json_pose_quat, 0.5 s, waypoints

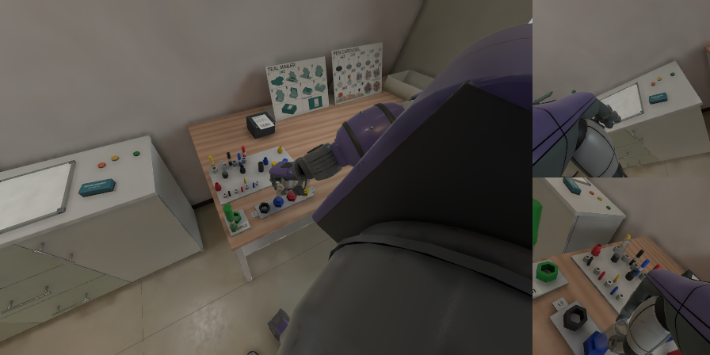R 325 -339 87, 1 0 -100, 100 2 1, 8, tips 15 30 124, 15 61 126, 7 45 62, -10 43 55. L 446 265 445, 0 0 -100, -100 0 0, 96, tips 15 12 123, 21 -106 124, 4 -106 125, -13 -107 122. Base. Head -45 50. Camera 104 -54 577, 45 -45 -77, -71 -71 0
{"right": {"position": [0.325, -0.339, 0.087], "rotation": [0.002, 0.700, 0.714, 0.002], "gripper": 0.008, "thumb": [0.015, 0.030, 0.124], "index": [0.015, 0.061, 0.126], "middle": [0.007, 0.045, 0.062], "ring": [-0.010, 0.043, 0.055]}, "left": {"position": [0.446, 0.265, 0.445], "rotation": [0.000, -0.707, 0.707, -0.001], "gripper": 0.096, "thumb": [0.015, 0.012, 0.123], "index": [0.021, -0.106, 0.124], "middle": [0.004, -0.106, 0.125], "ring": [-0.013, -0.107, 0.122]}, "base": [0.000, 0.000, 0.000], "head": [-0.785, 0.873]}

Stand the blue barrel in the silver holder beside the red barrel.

{"right": {"position": [0.325, -0.339, 0.079], "gripper": 0.000, "thumb": [0.015, 0.033, 0.123], "index": [0.016, 0.057, 0.125], "middle": [0.007, 0.045, 0.063], "ring": [-0.010, 0.041, 0.057]}, "left": {"rotation": [0.000, -0.707, 0.707, 0.000]}}
